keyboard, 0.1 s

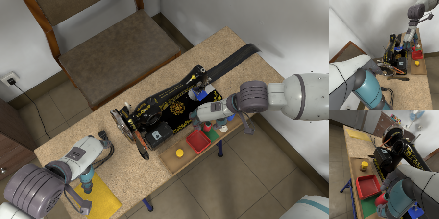R 128 980 370, 0 100 -1, -99 0 15, 41, tips 21 27 153, 34 88 155, 9 88 154. L -217 773 176, 0 100 -1, -31 -1 -95, 83, tips 22 14 152, 22 -126 154, 8 -54 93. Base. Camera 1800, -3 91 41, 100 3 0

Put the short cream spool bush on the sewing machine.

R> d2 r12 e1 x1
